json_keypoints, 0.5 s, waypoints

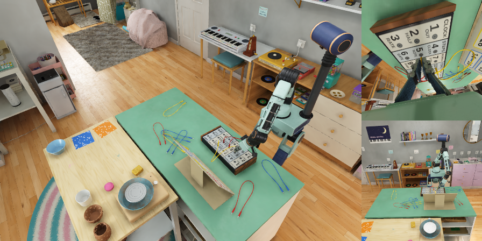R 453 6 106, -2 -49 -87, 100 -3 0, 6. Base. Camera 1300 633 1342, -40 -61 -68, -80 59 -6
{"arm": {"points": [454.9, 64.3, 210.7, 440.0, 6.0, 106.1, 465.9, 5.2, 106.0]}, "base": [0.0, 0.0, 0.000]}

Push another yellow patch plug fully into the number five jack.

{"arm": {"points": [438.2, 53.6, 209.0, 426.1, -5.1, 104.6, 446.1, -5.7, 104.5]}, "base": [0.0, -0.1, 0.000]}
